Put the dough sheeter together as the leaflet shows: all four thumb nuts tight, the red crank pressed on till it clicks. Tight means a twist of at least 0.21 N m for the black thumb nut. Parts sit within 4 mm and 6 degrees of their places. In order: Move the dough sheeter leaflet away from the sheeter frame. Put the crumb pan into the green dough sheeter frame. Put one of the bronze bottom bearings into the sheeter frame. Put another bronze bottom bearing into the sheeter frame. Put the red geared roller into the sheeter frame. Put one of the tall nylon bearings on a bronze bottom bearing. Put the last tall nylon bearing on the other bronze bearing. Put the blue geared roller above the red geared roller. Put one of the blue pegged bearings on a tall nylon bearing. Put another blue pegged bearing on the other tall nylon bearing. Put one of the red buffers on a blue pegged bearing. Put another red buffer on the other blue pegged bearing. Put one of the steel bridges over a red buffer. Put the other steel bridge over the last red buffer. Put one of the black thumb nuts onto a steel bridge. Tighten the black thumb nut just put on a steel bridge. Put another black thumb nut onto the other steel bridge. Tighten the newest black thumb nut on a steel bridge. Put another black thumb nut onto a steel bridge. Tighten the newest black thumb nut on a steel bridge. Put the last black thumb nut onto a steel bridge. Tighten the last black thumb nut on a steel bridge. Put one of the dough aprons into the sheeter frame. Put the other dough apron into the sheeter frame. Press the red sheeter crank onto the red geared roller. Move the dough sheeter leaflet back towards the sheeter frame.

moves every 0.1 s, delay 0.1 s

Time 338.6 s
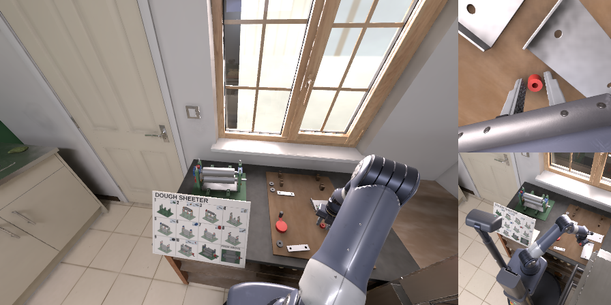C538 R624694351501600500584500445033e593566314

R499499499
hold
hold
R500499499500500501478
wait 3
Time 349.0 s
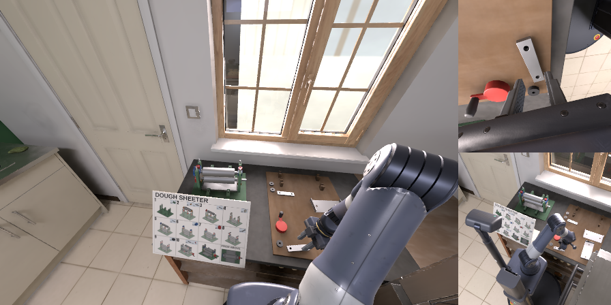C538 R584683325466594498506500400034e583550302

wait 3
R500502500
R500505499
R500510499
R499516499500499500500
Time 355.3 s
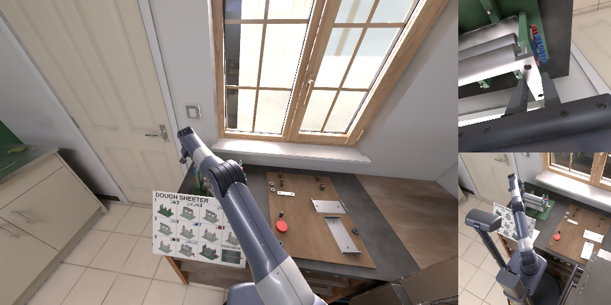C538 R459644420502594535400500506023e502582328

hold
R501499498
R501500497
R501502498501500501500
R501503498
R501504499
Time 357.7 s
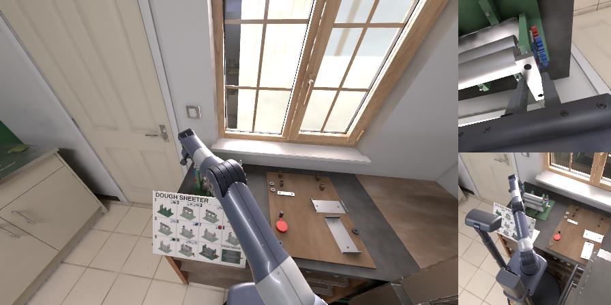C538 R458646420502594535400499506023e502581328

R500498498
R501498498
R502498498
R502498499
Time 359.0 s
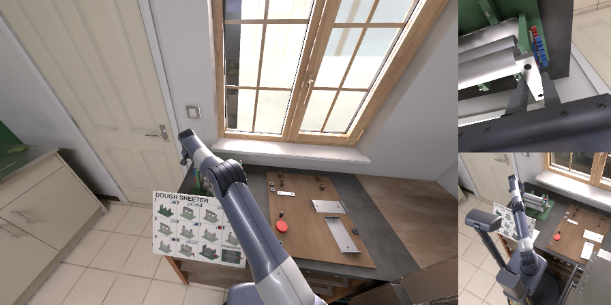C538 R458646420502593536400499506023e502581327

R501502499
R501503499
R501503499
R501503499
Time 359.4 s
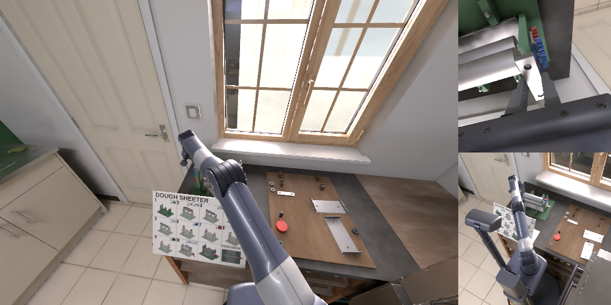C538 R458648420502593536400499506023e502581327

R501504499
R501504499
R501503499
R501503499
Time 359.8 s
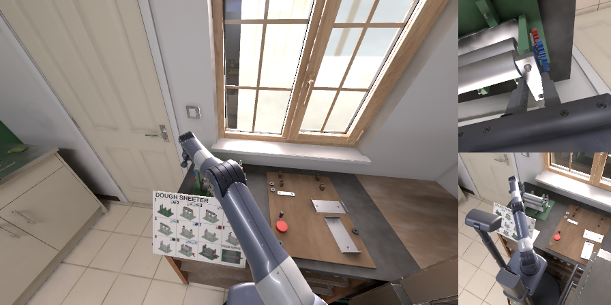C538 R458650420502593536400499506023e502582328

R501504499
R501504499
R501503499
R501498499
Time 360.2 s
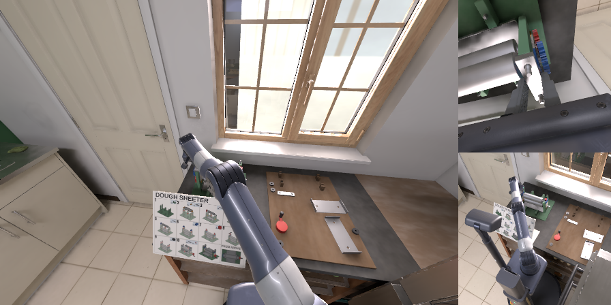C538 R458652420502593536400499506023e502582328

hold
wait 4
R501499499500500500511
hold
hold
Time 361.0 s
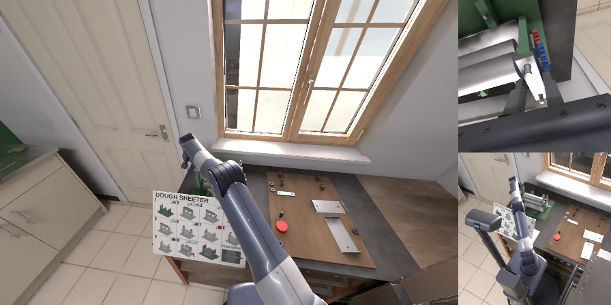C538 R458652420502593536400499506034e502583328

hold
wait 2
R500498499
R500494499
R501489499
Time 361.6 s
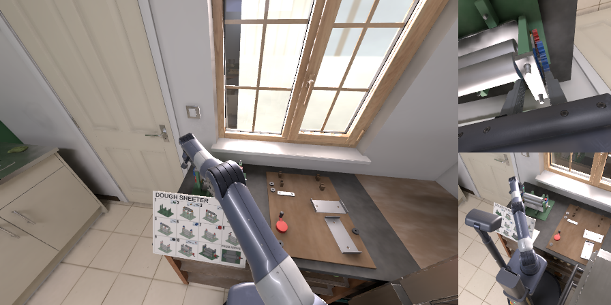C538 R458651420502593536400500506034e502583328

R505479500500501500500
R510471501499503501500
R523470505499507502500
R537477509498511502500
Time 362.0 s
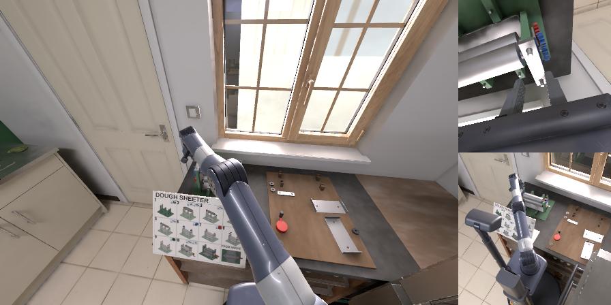C538 R463641421502594535401498512034e505579328

R551487512496515503500
R561497512496518503500
R567504510496520503500
R568506507496521504500
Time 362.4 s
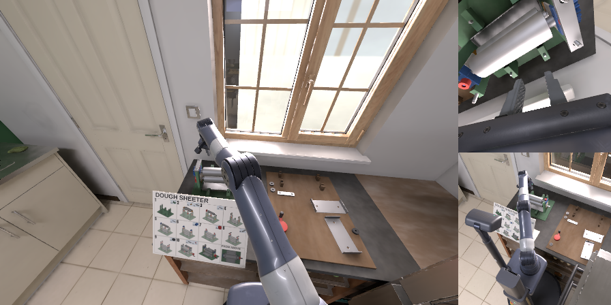C538 R488639426506596528407495537034e516576331

R569508504496521504500
R568509501496521504500
R567510497496521504500
R567512494496521503500
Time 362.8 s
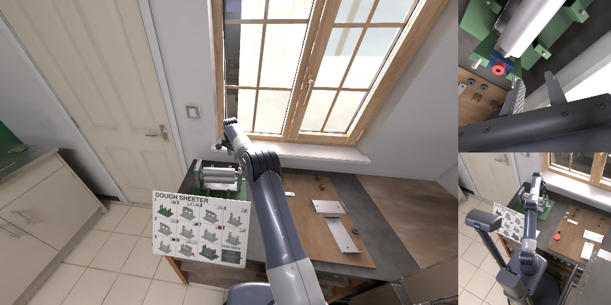C538 R518643427507598520424492565034e530573334

R566513490496522503500
R566514487496522504500
R565515484497522504500
R564517481497522503500
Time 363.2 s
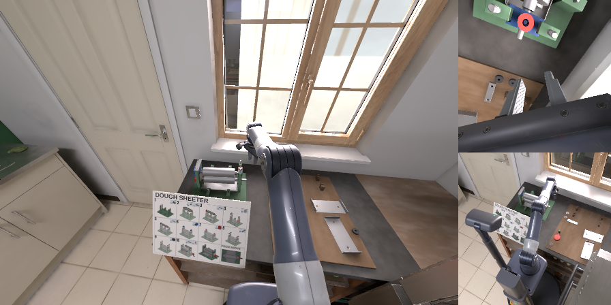C538 R546650423507599512450493586034e544570334

R562518478497523503500
R560519475497523504500
R558520472496523504500
R556521470496523504500
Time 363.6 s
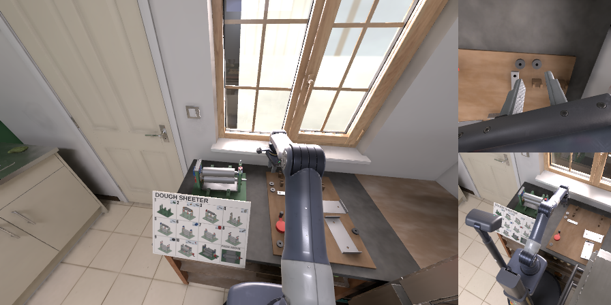C538 R572659412504600505483496598034e558569332

R549527471497521503500
R540532474498517502500
R527538482498512501500
R516540489499507501500
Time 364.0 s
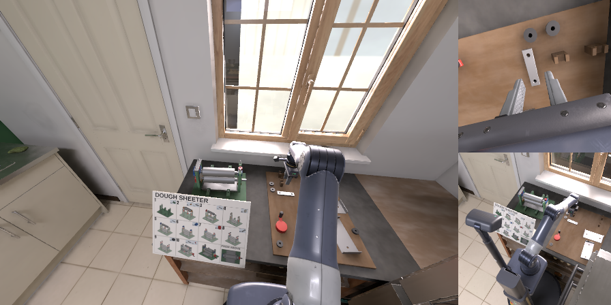C538 R590673402500600501510499600034e568572332

R506534494
R502522497500501500500
R500511499
hold
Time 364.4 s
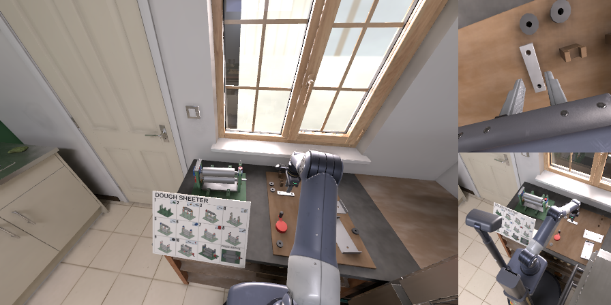C538 R592684401500600500512500599034e570578334

hold
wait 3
R499499499
hold
hold
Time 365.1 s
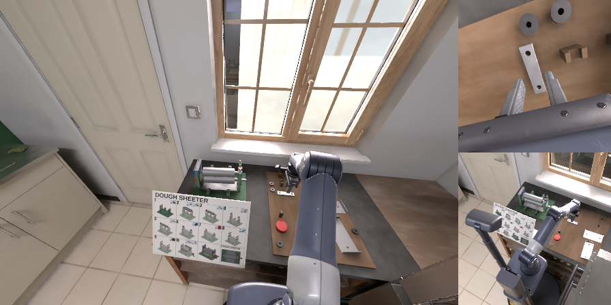C538 R592684401500600500512500599034e570578334

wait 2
R500500499
R499503499
R499507499
R499512499
R500516498
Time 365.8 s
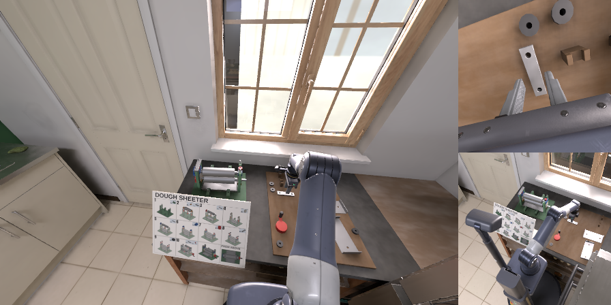C538 R591687401500600500512500599034e570579335

R500517499
R500516499
R500512499
R500507499
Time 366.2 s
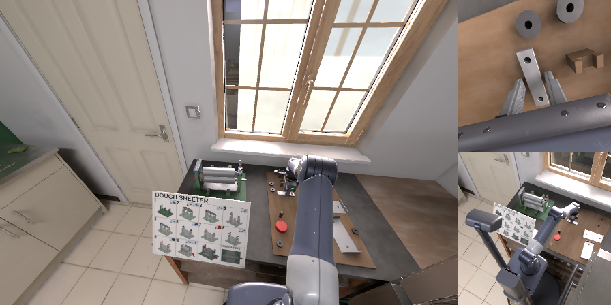C538 R591694401500600500512500599034e571583337

R500503499
hold
hold
R500499499500501500478
hold
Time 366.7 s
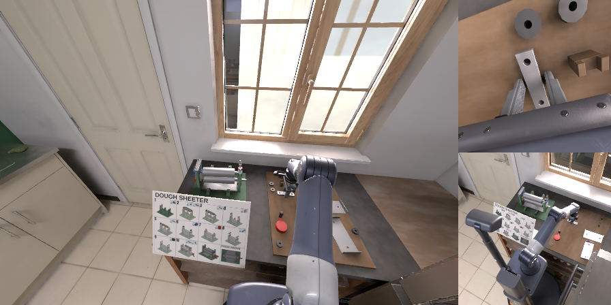C538 R591695401500600500512500599034e571584337

hold
hold
hold
hold
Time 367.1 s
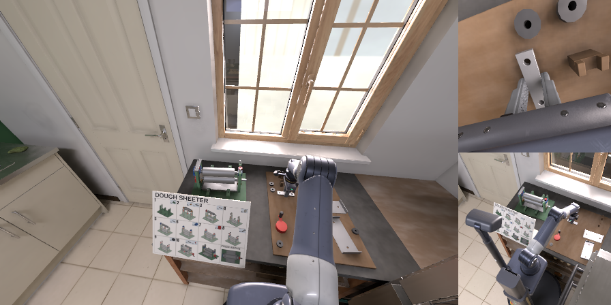C538 R591695400500600500513500599024e571584337

R500498499
R500494499
R500488500
R500475500
R498462500500501500500
R492453504500505500500
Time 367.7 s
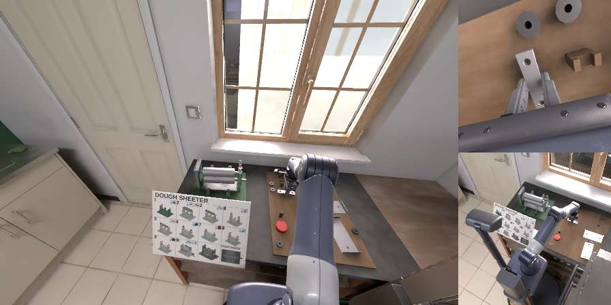C538 R591687401500600500513500599023e570578334

R483452509500511500500
R470457516500520500500
R458463521500527500500
R449468522500532500500
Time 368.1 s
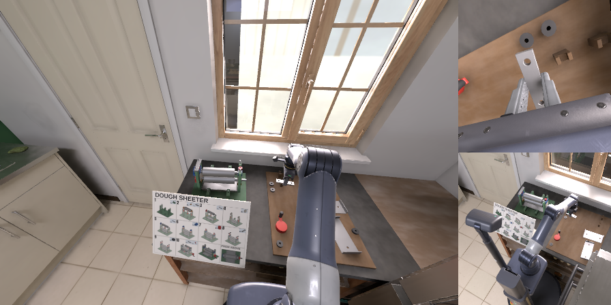C538 R581668406500600500536500593023e562571333

R445471521500535500500
R442473518500536500500
R441473514500536500500
R440473509500536500500
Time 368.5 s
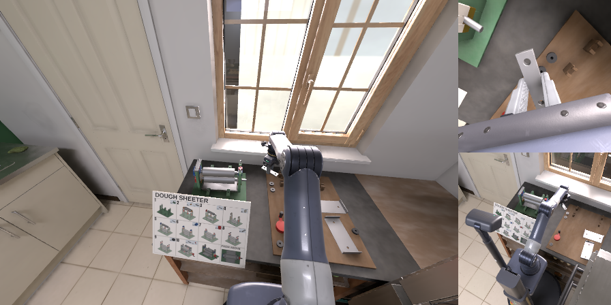C538 R557656415500600500578499563023e549571334

R440473505500535500500
R443475501500534501500
R448479499501531501500
R459488497501525500500
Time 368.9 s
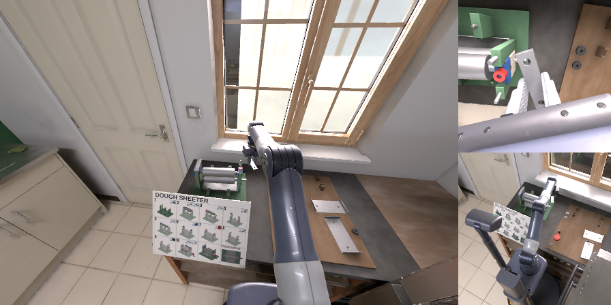C538 R531645417500600501599500516023e538571333

R471496497500518500500
R486503498500509501500
R495505498500503501500
hold
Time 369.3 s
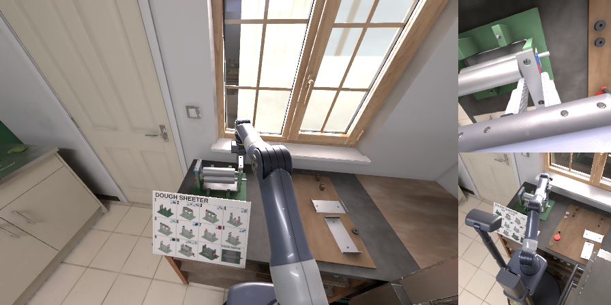C538 R520645416500600501600500494023e534571333

hold
R501499499
hold
hold
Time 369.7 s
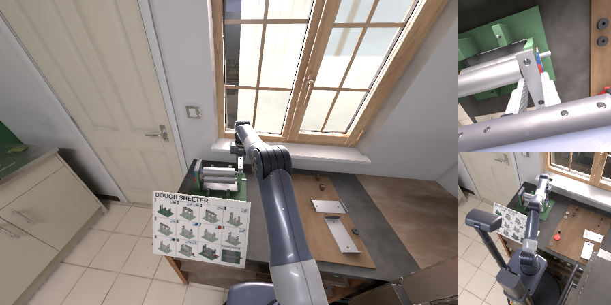C538 R520645416500600501600500494023e533571333

hold
R502498499
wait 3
R501499498
R502501498
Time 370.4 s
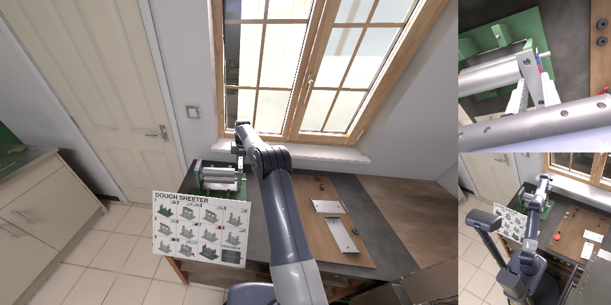C538 R520645416500600501600500494023e534571333

R502502499
R502503499
R501504499
R501504499
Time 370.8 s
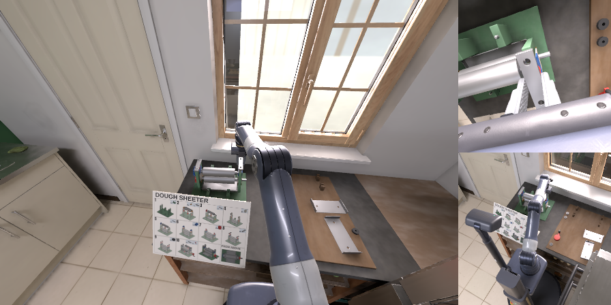C538 R521647416500600501600500494023e534572334

R501504499500500499500
R501503499
R501504499
R501504499
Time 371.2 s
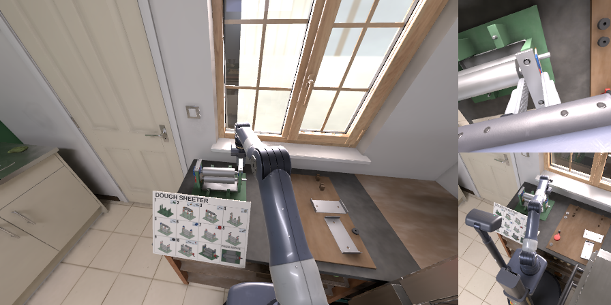C538 R521649416501600501600499494023e534573334

R501504499
R501504499
R501504499
R501504499
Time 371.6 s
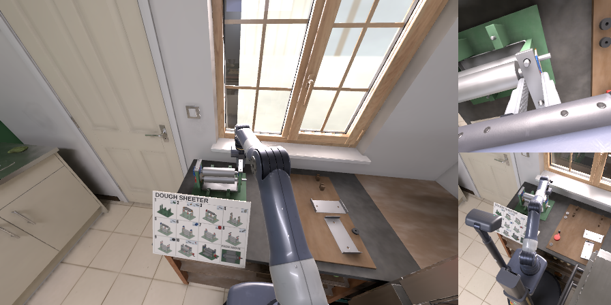C538 R521651416501600501600499494023e533573335

R501504499
R501504499
R501503499
R501498499
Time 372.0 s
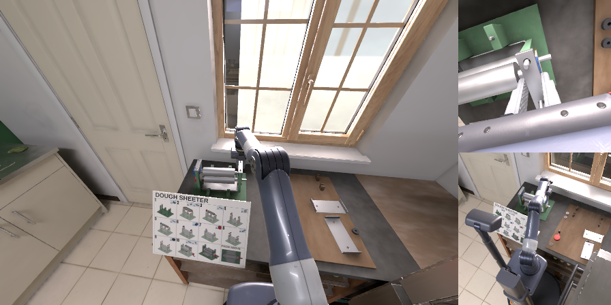C538 R521653417501600501600499494023e533574335

hold
hold
hold
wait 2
R501499499500500500517
